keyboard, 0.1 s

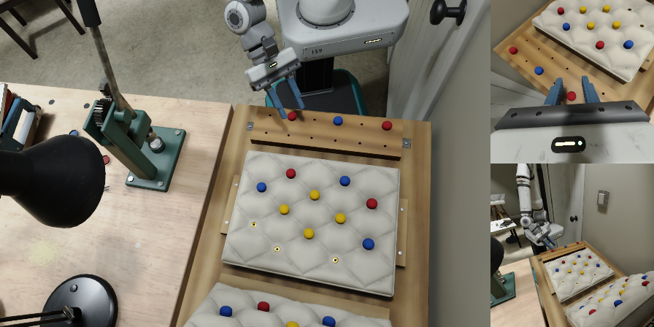R -9 683 461, 36 68 -63, -87 1 -49, 34. Camera 738, -15 89 43, 99 16 0

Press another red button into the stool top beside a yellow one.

> f3 w3
